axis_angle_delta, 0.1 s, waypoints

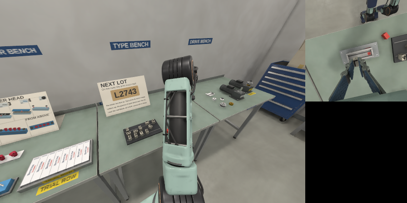R 439 -390 117, 0 0 -100, 2 100 0, 17. Base. Camera -1 95 633, 73 -37 -58, -45 -89 0

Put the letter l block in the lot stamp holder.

position: -0.5 -2.7 -1.8; rotation: -0.91 -0.40 0.14 0.4; gripper: 0.9
base: 0.0 -0.1 0.0
